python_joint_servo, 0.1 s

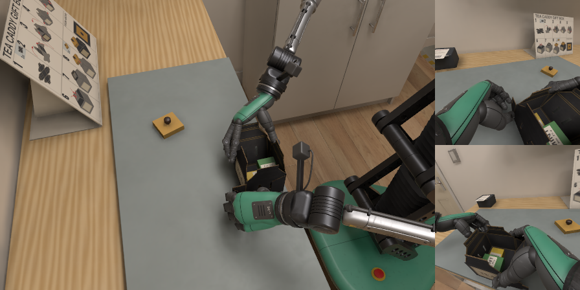R joints 46 46 -70 100 36 -25 82, 511 -31 77, 3 71 -71, 100 -2 1, 93, tips 15 -6 125, 21 105 125, 5 98 126, -12 98 122, -28 105 102. L joints 38 34 -47 83 61 -38 35, 566 62 61, -6 -63 -77, -100 8 1, 14, tips 15 -35 124, 21 -68 126, 4 -60 125, -12 -58 122, -29 -60 109. Torso joints 314. Base. Camera 712 455 742, -14 -62 -77, -97 25 -2
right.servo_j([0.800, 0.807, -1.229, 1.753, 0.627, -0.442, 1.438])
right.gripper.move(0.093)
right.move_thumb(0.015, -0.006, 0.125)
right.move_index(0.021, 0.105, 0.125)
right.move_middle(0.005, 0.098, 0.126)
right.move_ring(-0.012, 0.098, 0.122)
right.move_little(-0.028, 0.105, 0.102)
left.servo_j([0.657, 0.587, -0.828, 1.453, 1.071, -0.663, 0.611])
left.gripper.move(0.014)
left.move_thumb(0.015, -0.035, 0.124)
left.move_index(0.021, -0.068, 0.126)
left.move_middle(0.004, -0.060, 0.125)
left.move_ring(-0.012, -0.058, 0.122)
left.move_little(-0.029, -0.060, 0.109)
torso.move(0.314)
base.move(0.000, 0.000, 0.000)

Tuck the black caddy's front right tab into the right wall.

right.servo_j([0.801, 0.801, -1.232, 1.744, 0.631, -0.447, 1.438])
right.gripper.move(0.078)
right.move_thumb(0.014, 0.007, 0.127)
right.move_index(0.020, 0.096, 0.127)
right.move_middle(0.004, 0.096, 0.126)
right.move_ring(-0.012, 0.096, 0.122)
right.move_little(-0.029, 0.106, 0.102)
left.servo_j([0.693, 0.599, -0.865, 1.430, 1.168, -0.659, 0.528])
left.gripper.move(0.021)
left.move_thumb(0.015, -0.031, 0.124)
left.move_index(0.021, -0.068, 0.125)
left.move_middle(0.004, -0.064, 0.125)
left.move_ring(-0.012, -0.064, 0.122)
left.move_little(-0.028, -0.066, 0.109)
torso.move(0.313)
